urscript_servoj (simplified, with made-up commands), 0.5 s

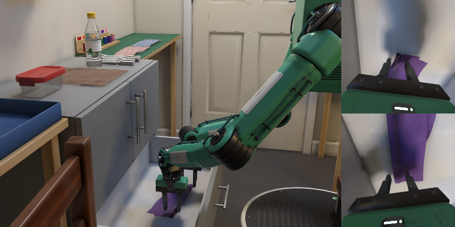R joints 13 -2 -26 69 4 -82 115, 511 -75 342, 0 0 -100, 100 0 0, 40. L joints 39 19 -77 66 47 -67 -39, 535 114 341, -1 0 -100, 100 0 -1, 40. Torso joints 448. Base. Camera 258 1330 1127, 21 -92 -32, -97 -23 0
right: servoj([0.2320, -0.0272, -0.4613, 1.2119, 0.0764, -1.4270, 2.0150])
right: rq_move(161)
left: servoj([0.6762, 0.3351, -1.3488, 1.1566, 0.8205, -1.1656, -0.6818])
left: rq_move(162)
set_torso([0.448])
set_base([0.000, 0.000, 0.0000])

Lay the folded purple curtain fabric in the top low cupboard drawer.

right: servoj([0.2344, -0.0305, -0.4600, 1.1853, 0.0746, -1.4034, 2.0127])
left: servoj([0.6707, 0.3237, -1.3499, 1.1281, 0.8184, -1.1486, -0.6922])
set_base([0.000, 0.000, 0.0001])
